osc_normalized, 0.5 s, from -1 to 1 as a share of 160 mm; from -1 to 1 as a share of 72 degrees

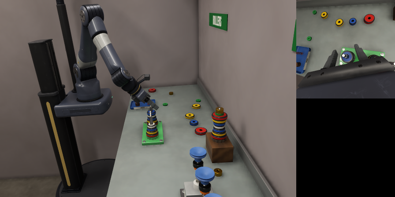R 452 -257 130, 60 25 -76, 39 -92 0, 56. Base. Camera 487 -1329 580, -5 93 -36, 100 2 -9

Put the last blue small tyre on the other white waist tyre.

[0.637, 0.044, 0.125, -0.002, 0.004, 0.070, -0.12, 0.000, 0.000, 0.000]
